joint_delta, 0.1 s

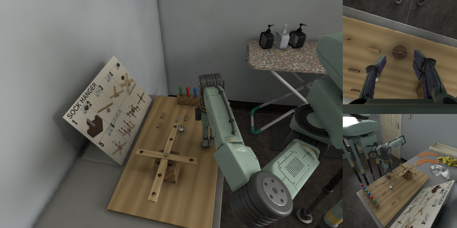R joints -52 108 68 130 -118 -94 -86, 536 -105 91, 0 0 -100, -5 100 0, 64. Torso joints 590. Base. Camera 600 451 757, 9 -71 -70, -100 -4 -9

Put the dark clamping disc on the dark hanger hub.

R499490515512515512495500 B500500500
